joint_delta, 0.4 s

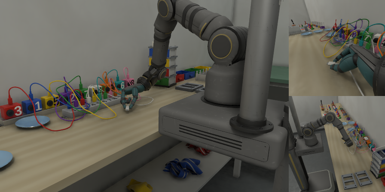R joints 9 56 -16 97 -104 -76 87, 442 23 26, -41 62 -67, 83 56 1, 2, tips 13 28 105, 13 49 106, 5 36 62. Torso joints 534. Base. Camera -214 709 326, 62 -74 -26, -77 -64 0

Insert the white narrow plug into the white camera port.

R450304464551427521409498t501510498i502489497m500500496
